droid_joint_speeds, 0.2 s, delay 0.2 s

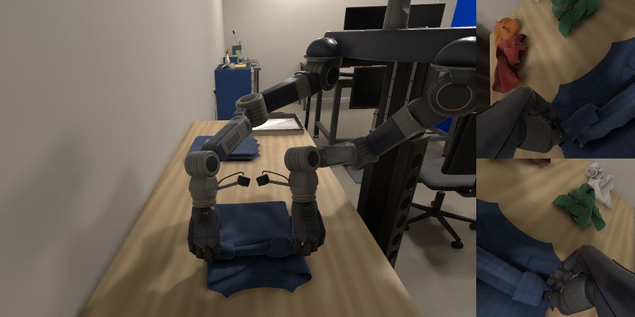R joints -1 74 -85 25 96 -57 -41, 647 -11 50, -10 -18 -98, 48 85 -21, 3, tips 15 33 125, 21 51 126, 4 50 126, -13 46 122, -27 49 109. L joints -74 44 73 90 -63 -87 53, 458 97 49, -11 -18 -98, -50 -84 21, 1, tips 15 -36 125, 20 -53 126, 3 -51 126, -12 -47 122, -27 -49 109. Torso joints 622. Base. Camera 871 493 570, -47 -78 -42, -84 53 -3

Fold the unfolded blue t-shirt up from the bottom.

[0.03, 0.00, -0.01, 0.06, -0.02, 0.02, 0.02, 1.00, 0.000, 0.000, 0.000, 0.000, 0.000, 0.000, 0.000, 0.000, 0.000, 0.000, 0.000, 0.000, 0.000, 0.000, 0.000, 0.00, 0.00, 0.00, 0.00, 0.00, 0.00, 0.00, 1.00, 0.000, 0.000, 0.000, 0.000, 0.000, 0.000, 0.000, 0.000, 0.000, 0.000, 0.000, 0.000, 0.000, 0.000, 0.000, 0.000, 0.000, 0.000, 0.00]
